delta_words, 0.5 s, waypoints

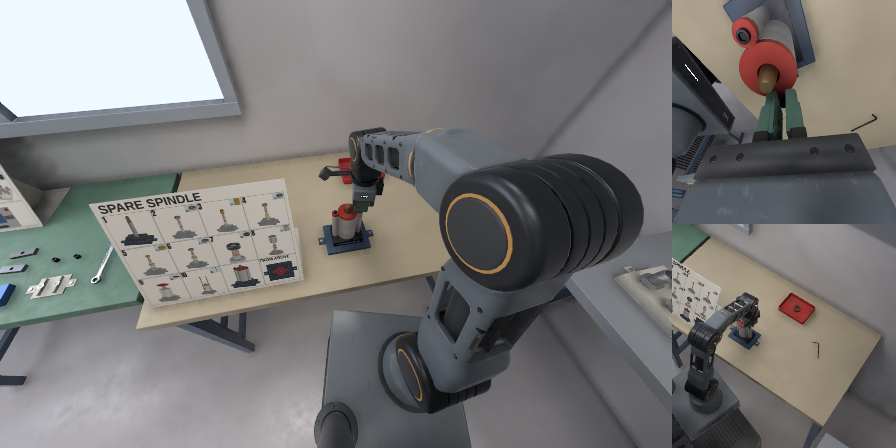R 69 476 407, 0 100 -1, 5 1 100, 9. Base. Head 5 54. Camera 633, 0 81 58, 100 0 0

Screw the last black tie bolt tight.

R left 1 cw 50 open 15 B500500500
